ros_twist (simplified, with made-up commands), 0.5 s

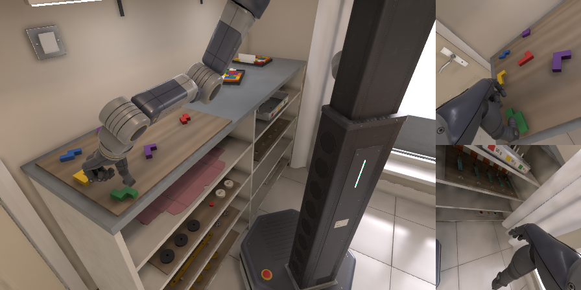R 219 -330 625, 0 0 -100, 100 1 0, 96, tips 15 -12 123, 21 106 124, 4 106 125, -13 107 122, -28 104 102. L -82 637 914, 0 -1 -100, -64 -77 1, 31, tips 16 -15 108, 16 -79 109, 7 -43 74, -10 -40 66, -21 -39 60. Base. Camera -590 474 1327, 81 -16 -56, -22 -97 -4

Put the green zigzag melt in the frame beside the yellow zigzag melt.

right_twist: {linear: {x: -0.001, y: 0.000, z: 0.000}, angular: {x: 0.00, y: 0.00, z: 0.00}}
right_gripper: {position: 0.096}
right_thumb: {thumb_x: 0.000, thumb_y: 0.000, thumb_z: 0.000}
right_index: {index_x: 0.000, index_y: 0.000, index_z: 0.000}
right_middle: {middle_x: 0.000, middle_y: 0.000, middle_z: 0.000}
right_ring: {ring_x: 0.000, ring_y: 0.000, ring_z: 0.000}
right_little: {little_x: 0.000, little_y: 0.000, little_z: 0.000}
left_twist: {linear: {x: -0.044, y: 0.009, z: -0.015}, angular: {x: 0.00, y: 0.00, z: 0.02}}
left_gripper: {position: 0.031}
left_thumb: {thumb_x: 0.000, thumb_y: 0.000, thumb_z: 0.000}
left_index: {index_x: 0.000, index_y: 0.000, index_z: 0.000}
left_middle: {middle_x: 0.000, middle_y: 0.000, middle_z: 0.000}
left_ring: {ring_x: 0.000, ring_y: 0.000, ring_z: 0.000}
left_little: {little_x: 0.000, little_y: 0.000, little_z: 0.000}
cmd_vel: {linear: {x: 0.000, y: 0.000}, angular: {z: 0.000}}
